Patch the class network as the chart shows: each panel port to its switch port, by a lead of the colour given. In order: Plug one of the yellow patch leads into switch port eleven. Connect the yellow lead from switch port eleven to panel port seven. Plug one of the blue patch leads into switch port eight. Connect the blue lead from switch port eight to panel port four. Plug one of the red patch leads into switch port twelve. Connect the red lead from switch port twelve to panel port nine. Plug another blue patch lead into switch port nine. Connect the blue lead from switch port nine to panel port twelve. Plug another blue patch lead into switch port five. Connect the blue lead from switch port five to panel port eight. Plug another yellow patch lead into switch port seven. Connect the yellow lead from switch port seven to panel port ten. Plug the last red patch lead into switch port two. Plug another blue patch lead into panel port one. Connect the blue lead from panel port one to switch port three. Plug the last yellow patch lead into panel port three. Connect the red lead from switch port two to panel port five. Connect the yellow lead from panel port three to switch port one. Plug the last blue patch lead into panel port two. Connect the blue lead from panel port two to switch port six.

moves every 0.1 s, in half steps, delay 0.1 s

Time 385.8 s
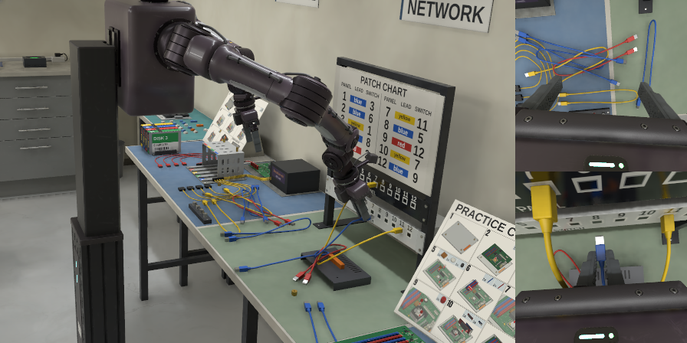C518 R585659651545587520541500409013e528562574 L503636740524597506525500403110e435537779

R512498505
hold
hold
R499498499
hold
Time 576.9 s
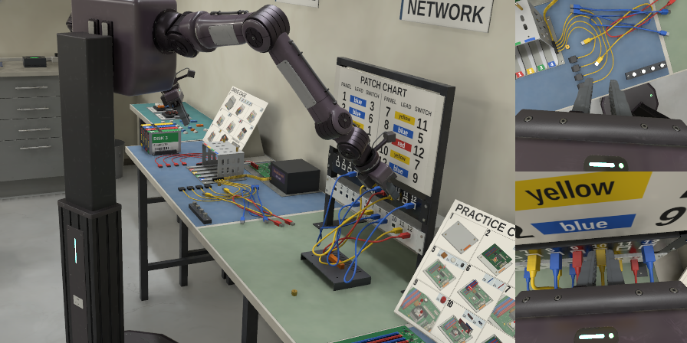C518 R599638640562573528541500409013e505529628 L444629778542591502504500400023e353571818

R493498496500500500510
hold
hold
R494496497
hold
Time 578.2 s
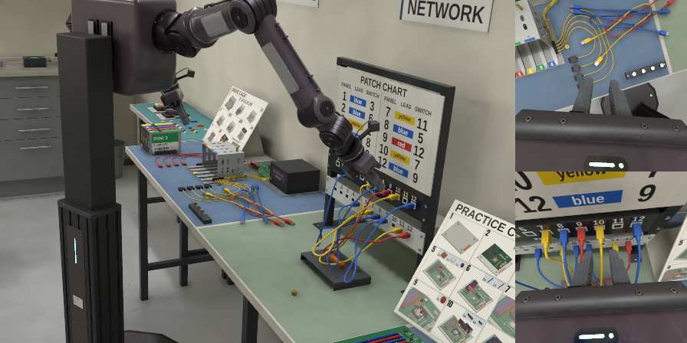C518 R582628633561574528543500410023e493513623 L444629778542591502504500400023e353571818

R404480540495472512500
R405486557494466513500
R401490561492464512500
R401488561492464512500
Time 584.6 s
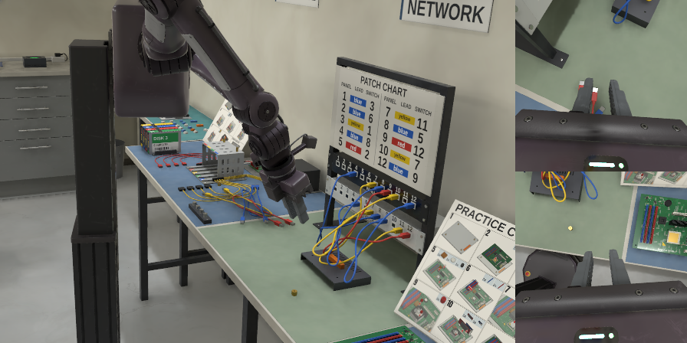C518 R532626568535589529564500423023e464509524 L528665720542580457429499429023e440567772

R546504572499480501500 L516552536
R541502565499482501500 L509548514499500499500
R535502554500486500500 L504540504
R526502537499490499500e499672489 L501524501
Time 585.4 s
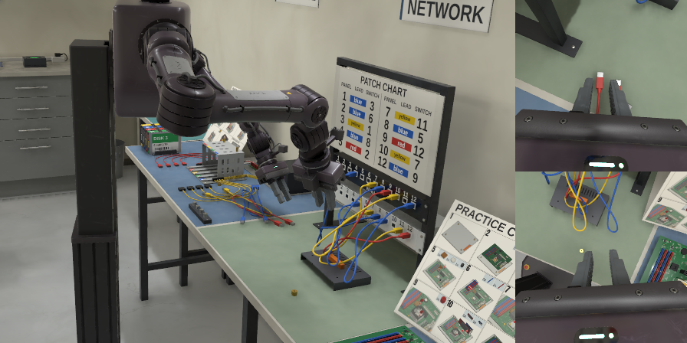C518 R547627591527590535579500439023e472562522 L532679726544578455428500430023e446574768

R541504565499484501500e572574555
R540502563499484501500e573540550
R528500547497488500500e557512536
R512500525499492499500e533502520
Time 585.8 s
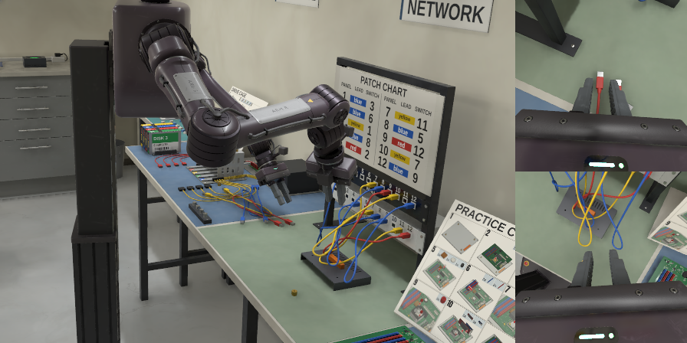C518 R556628604522591537586500449023e485572532 L532680726544578455428500430023e446574768

hold
R496498499
hold
hold
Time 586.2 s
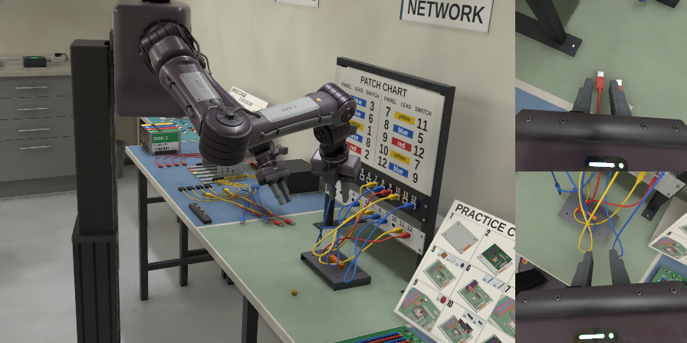C518 R557629606521591537587500451023e487572532 L532680726544578455428500430023e446574768

hold
hold
R498498496 L500498497
L500498497
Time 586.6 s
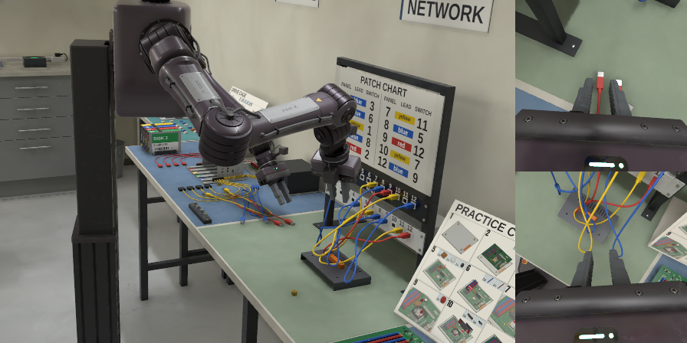C518 R557629606521591537587500451023e487572532 L532680726544578455428500430023e446574768

R498500496
hold
hold
L503524494504500504500
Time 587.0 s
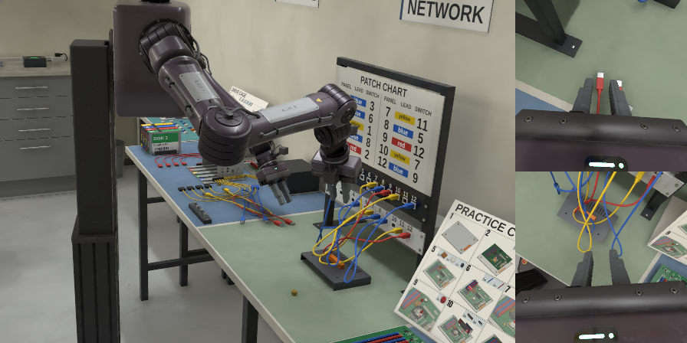C518 R557629605521591537587500451023e486572532 L532680726544578455428500430023e446575767

L507548490509500508500
L507554490509500508500
L504550493506498505500
L501538496503498503500
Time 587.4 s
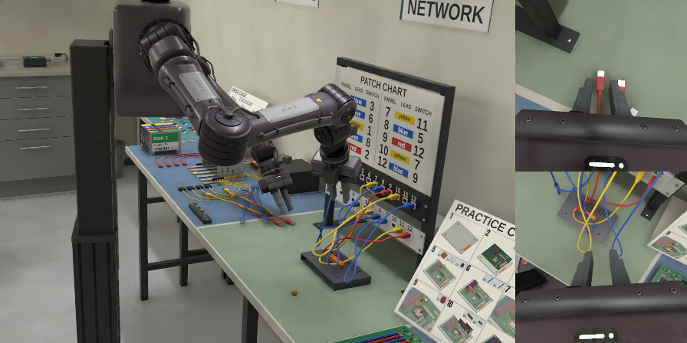C518 R557629605521591537587500451023e486572532 L534690724540582459428500430023e452581762

L497526497
L497512500
hold
hold
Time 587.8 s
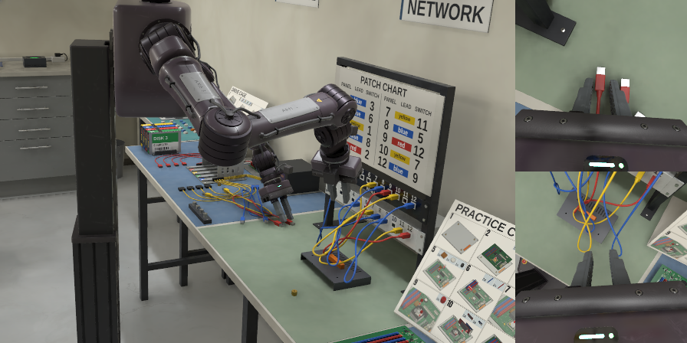C518 R557629605521591537587500451023e486572532 L534696724539583460429500430023e453583760

L499498499500500500477
L499498499
hold
hold
hold
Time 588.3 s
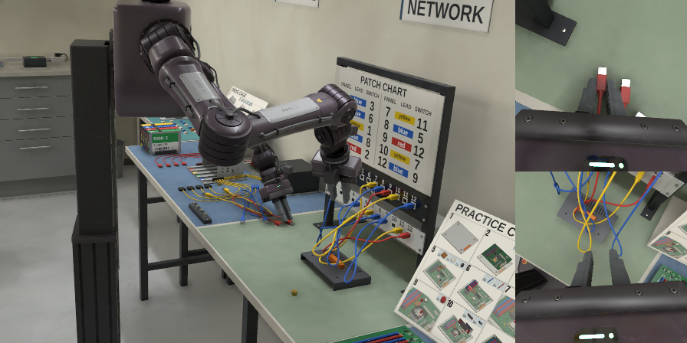C518 R557629605521591537587500451023e486572532 L534695724539583460429500430013e453583760

hold
hold
hold
hold
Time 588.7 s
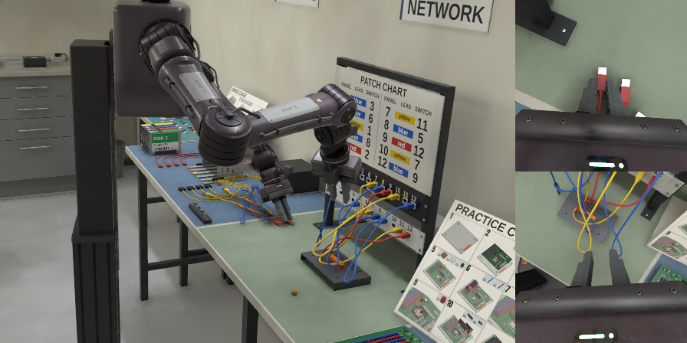C518 R557629605521591537587500451023e486572532 L534695724539583460429500430013e453583760

hold
L497498500
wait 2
L497498500
L496484502
L493462505
L492444503500498500500
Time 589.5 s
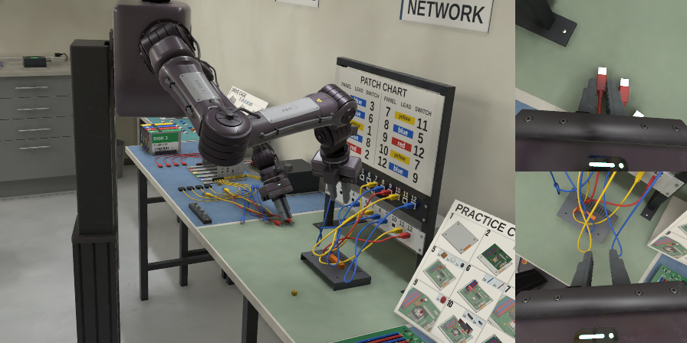C518 R557629605521591537587500451023e486572532 L533692724540583460429500430013e452581762

L493436496499492499500
L496436483499482499500
L501444469499474499500
L504452460497468497500e486490509
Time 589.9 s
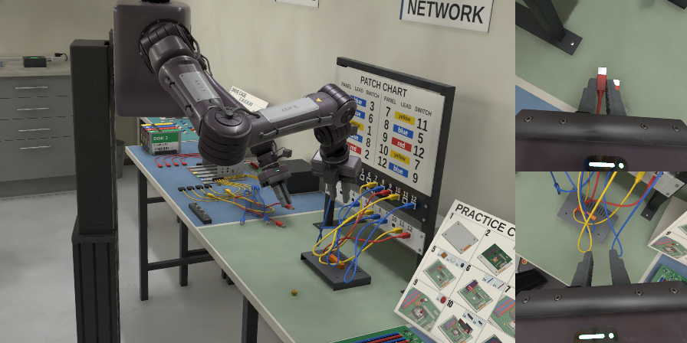C518 R557629605521591537587500451023e486572532 L533678721545582465439500421013e445575767

L504454457497464497500
L505454456500462497500
L504454457500462497500
L505454456498464496500
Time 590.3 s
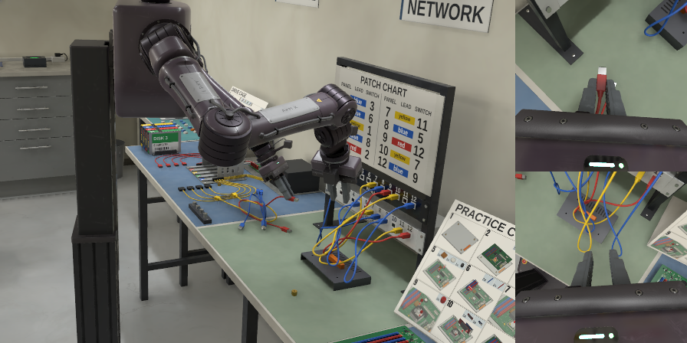C518 R557629605521591537587500451023e486572532 L534668711555581479463500407013e443575768

L505454456498464496500
L504456457499462499500
L504456457499464499500
L505454456500464497500
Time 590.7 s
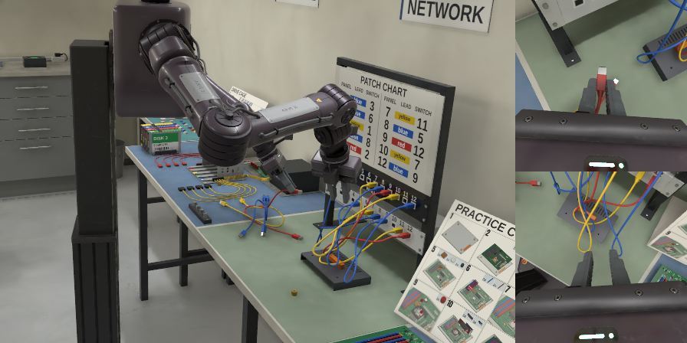C518 R557629605521591537587500451023e487572532 L536659702560580494491499400013e445580765

L505454456501462496500
L504456457500462497500e532540459
L504456457500464497500
L505458462501464499500
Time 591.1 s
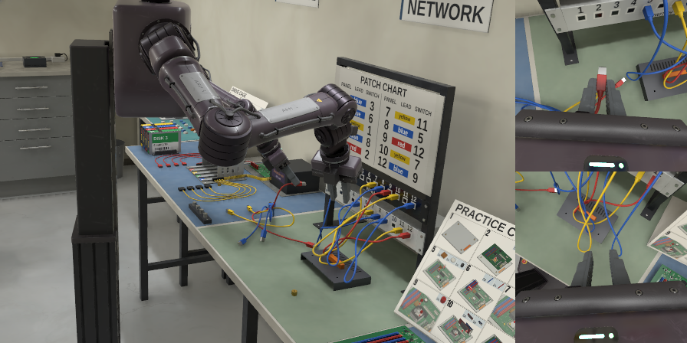C518 R557629605521591537587500451023e486572532 L538649692561578512519499402013e451588757

L503468467500466500500
L508486483500472500500
L520508502501482501500
L535524515500490500500
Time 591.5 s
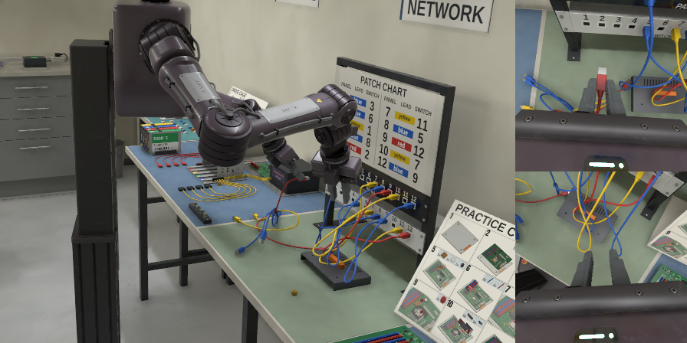C518 R557629605521591537587500451023e486572532 L541646688557579525539500408013e456596747

L548532525
L554536527
L555538526
L551534525
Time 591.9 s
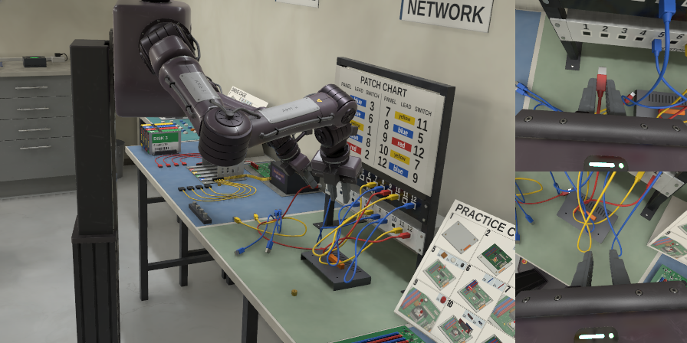C518 R557629605521591537587500451023e486572532 L553654693556578526541500409013e461595744

L546530523
L541520521
R496498502 L533510517
L523504513
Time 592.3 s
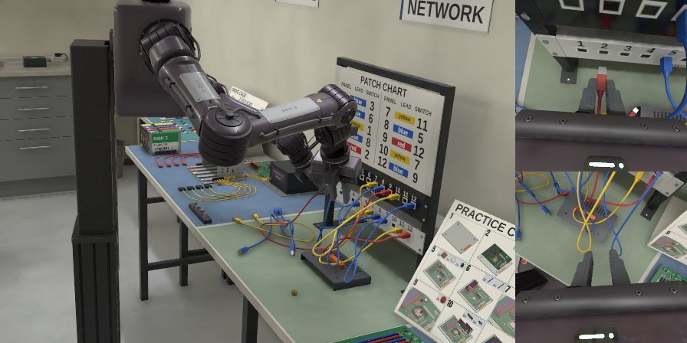C518 R557629605521591537587500451023e486572532 L563659698557578525541500409013e465595742

L515500511
L507498507
Le510496498
hold
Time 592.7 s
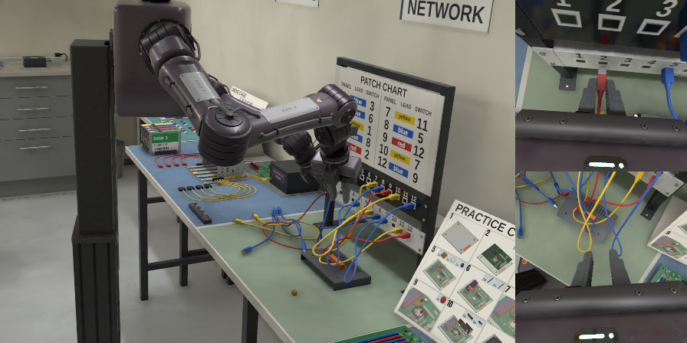C518 R557629605521591537587500451023e486572532 L565659699557578525541500409013e466595741

hold
hold
hold
hold
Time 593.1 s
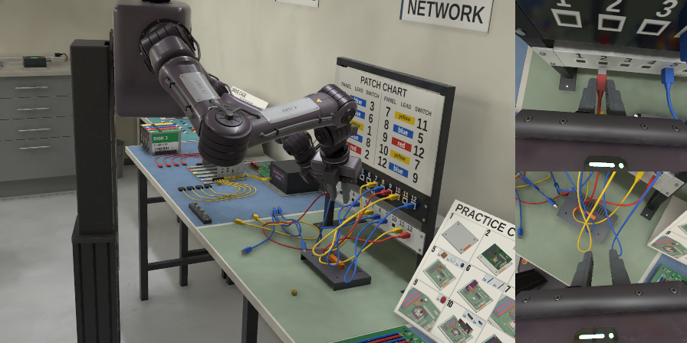C518 R557629605521591537587500451023e486572532 L565659699557578525541500409013e466594741

L500500500
L503502500
L506502503
L507500504
L510498507
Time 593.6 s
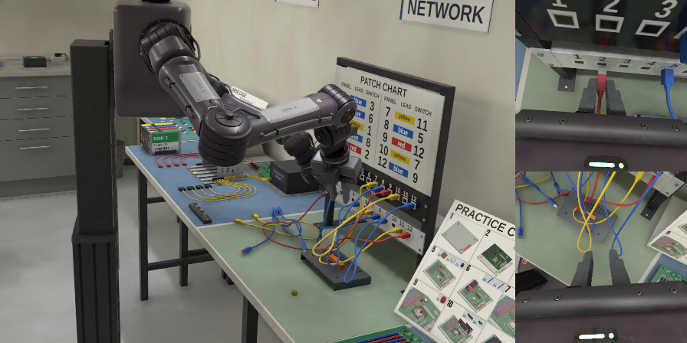C518 R557629605521591537587500451023e486572532 L566660699557578525541500409013e467594740

L510498507
L513498509
L516498512
hold
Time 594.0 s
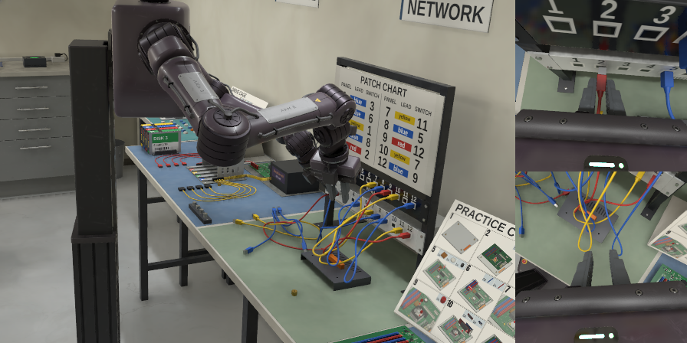C518 R556629605521590537587500451023e486572532 L567660699556579525540500409013e468595739

L516498512
hold
hold
L505500507
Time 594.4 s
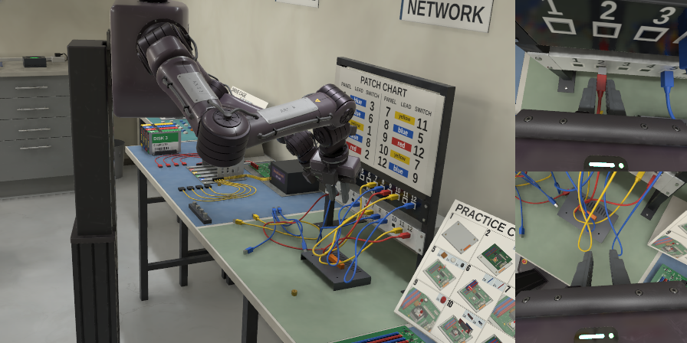C518 R557629605521590537587500451023e487572533 L567660699556579525540500408013e468595739

L492500503
L489502501
L489504501
L492502500
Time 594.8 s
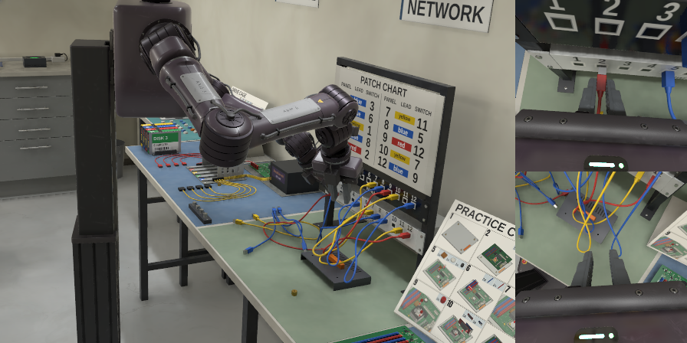C518 R558629605521591537587500451023e487572532 L567661699557579525541500409013e467595741

L496500502
L506498505
L512498508
L509500505
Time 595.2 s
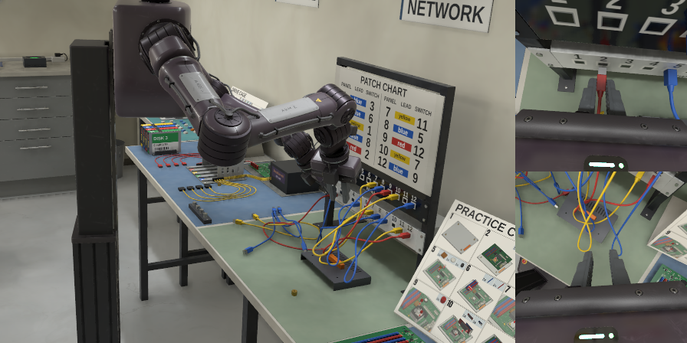C518 R557629605521591537587500451023e486572532 L567661700557578525541500409013e467595740

hold
hold
hold
L506496505
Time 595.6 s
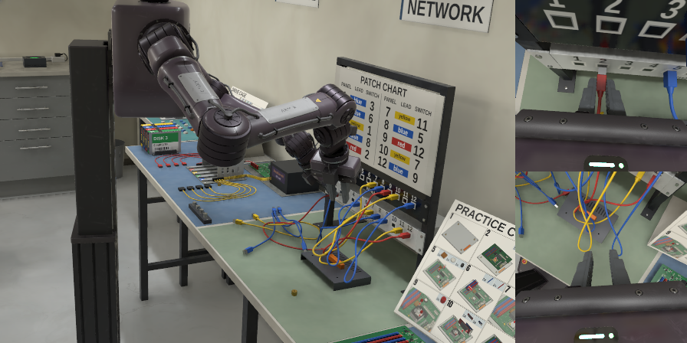C518 R557629605521591537587500451023e487572532 L567661699556579525541500409013e467595740

L506494505
hold
L506494505
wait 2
L506492505
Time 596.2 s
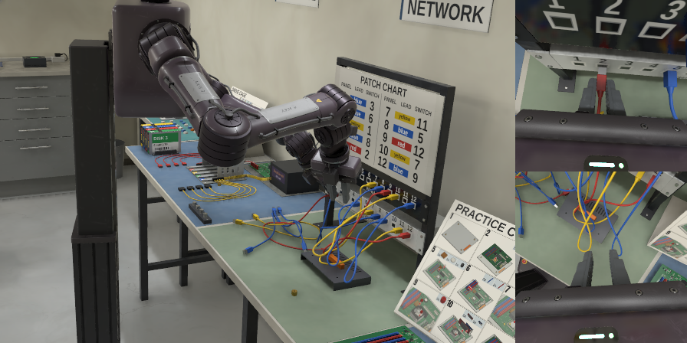C518 R557629605521591537587500451023e486572532 L567661699556579525541500409013e467595740

L506488505
hold
hold
hold
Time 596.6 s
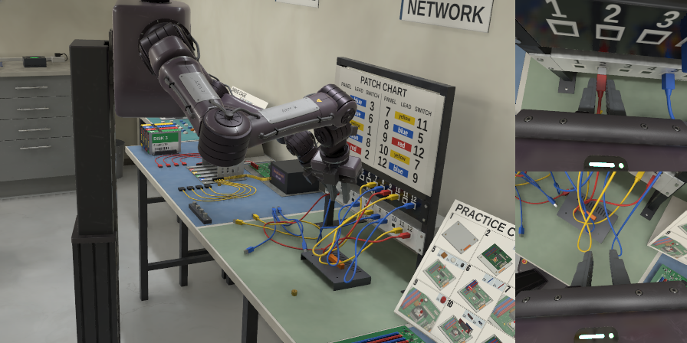C518 R557629605521591537587500451023e486572532 L567660700556579525541500409013e467595740

hold
L507498507
L513498509
L512500508
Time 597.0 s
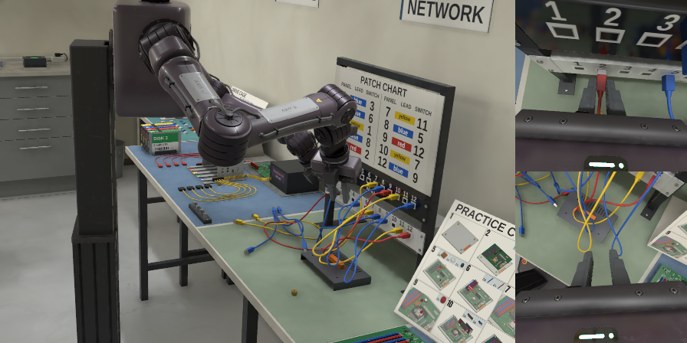C518 R557629605521591537587500451023e486572532 L568660700556579525541500409013e468595740

hold
hold
hold
L513496509501500496500
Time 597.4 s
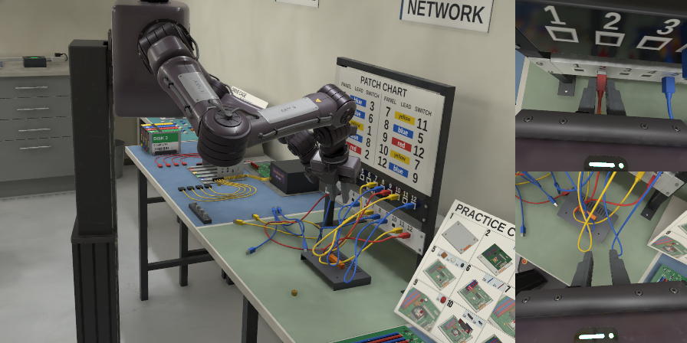C518 R557629605521591537587500451023e487572532 L568660700556579525541500409013e468595739

L520494510503500494500
L528492514
L526490513501500493500
L526490516
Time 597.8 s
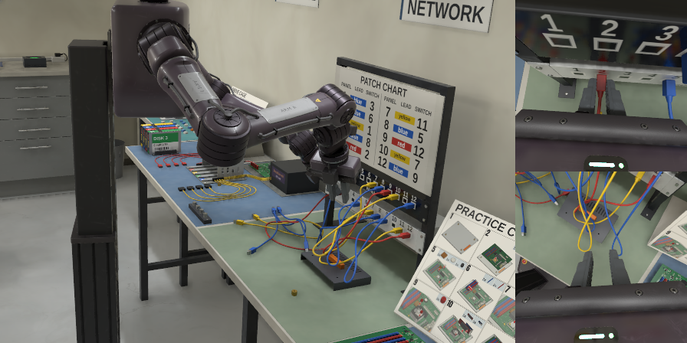C518 R556629605521590537587500451023e487572533 L570660701557578526540501408013e469594739

L525490514
L517492511500498494500
L507496507498498496500
L500498503
